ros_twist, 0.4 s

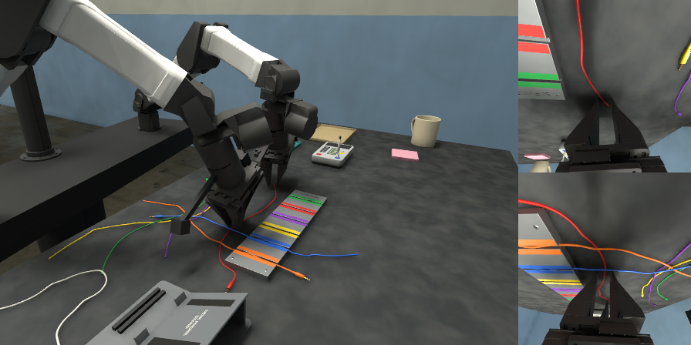R 492 -63 14, 14 47 -87, -95 30 1, 21. L 516 143 13, -1 34 -94, -100 -1 0, 21. Camera 699 -570 361, -27 88 -40, 95 31 2

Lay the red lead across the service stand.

right_twist: {linear: {x: 0.005, y: 0.000, z: 0.000}, angular: {x: 0.01, y: -0.02, z: -0.01}}
right_gripper: {position: 0.015}
left_twist: {linear: {x: 0.001, y: 0.000, z: 0.000}, angular: {x: 0.00, y: -0.01, z: 0.00}}
left_gripper: {position: 0.015}
